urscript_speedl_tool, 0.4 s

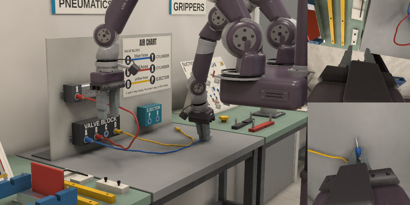R 202 473 1798, 18 97 18, 75 -1 -66, 14. L -130 273 1307, 1 100 0, 60 0 80, 39. Base. Camera 488, 0 18 98, 100 0 0

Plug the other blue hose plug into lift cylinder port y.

speedl(in_tool([0.001, -0.002, -0.055, -0.21, 0.04, -0.11]), a=5) # right
rq_move(255) # right
speedl(in_tool([0.000, 0.000, 0.000, 0.00, 0.00, 0.00]), a=5) # left
rq_move(148) # left
set_base([0.000, 0.000, 0.000])
